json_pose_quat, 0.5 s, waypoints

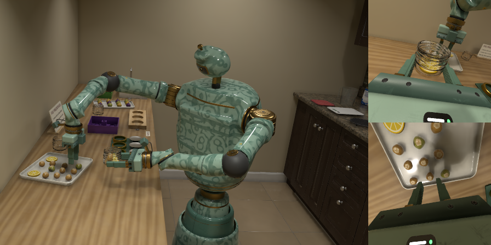R 593 -311 943, 0 -1 -100, -84 -55 0, 33. L 544 -126 994, 62 -78 -12, -78 -62 1, 63. Base. Camera 1347 852 1596, -74 -59 -32, -65 76 10
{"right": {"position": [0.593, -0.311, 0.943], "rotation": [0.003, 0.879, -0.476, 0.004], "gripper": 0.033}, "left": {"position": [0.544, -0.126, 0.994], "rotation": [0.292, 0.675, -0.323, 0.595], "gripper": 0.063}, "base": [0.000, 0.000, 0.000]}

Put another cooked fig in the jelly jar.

{"right": {"position": [0.593, -0.312, 0.896], "rotation": [0.003, 0.880, -0.476, 0.003]}, "left": {"position": [0.544, -0.126, 0.995], "rotation": [0.292, 0.674, -0.323, 0.596], "gripper": 0.053}}
